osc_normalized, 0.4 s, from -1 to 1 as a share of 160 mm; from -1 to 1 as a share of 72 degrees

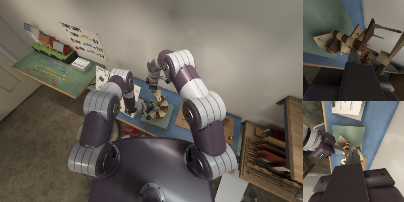R 509 -8 288, 0 0 -100, 99 -11 0, 4. L 429 -37 173, 27 -75 -61, 22 -57 80, 0. Base. Camera 10 1 1007, 50 1 -87, 1 -100 0

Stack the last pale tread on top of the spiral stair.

[-0.005, 0.011, -0.030, 0.000, 0.000, 0.014, 1.00, 0.000, 0.000, 0.000, 0.000, 0.000, 0.000, 1.00, 0.000, 0.000, 0.000]
